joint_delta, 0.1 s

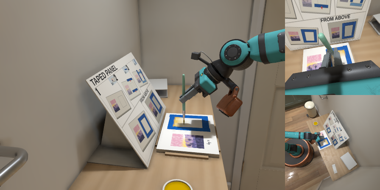R joints -16 -21 127 21 30 140, 555 188 127, 62 37 -69, 62 -77 13, 10. Camera 94 713 409, 75 -56 -36, -61 -79 -6

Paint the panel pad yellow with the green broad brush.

R550518488556514414490
